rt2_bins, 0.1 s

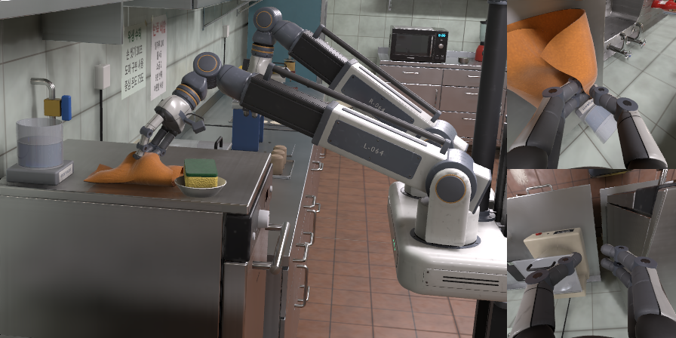R 529 -265 1253, 12 -1 -99, 8 100 0, 28, tips 0 -23 146, 12 22 147, -12 22 147. L 707 231 1234, 47 56 -68, 13 71 69, 0, tips 0 0 145, 12 -5 147, -12 -7 148. Camera 293 1806 1632, 11 -96 -25, -99 -12 4

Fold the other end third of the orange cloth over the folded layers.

0 128 128 128 128 128 128 199 128 128 128 128 128 128 128 128 128 129 123 127 128 130 135 255 128 128 128 128 128 128 128 128 128
